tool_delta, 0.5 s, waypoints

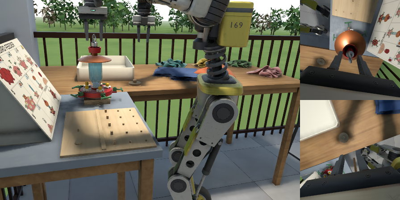R -32 114 1308, 0 100 0, 99 0 11, 36. L -228 88 1031, 0 100 0, -98 0 -22, 45. Base. Camera 1163, 1 32 95, 100 -3 0

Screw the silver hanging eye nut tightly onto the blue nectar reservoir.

R500500500500500500500 L500500500500500500455 B500500500
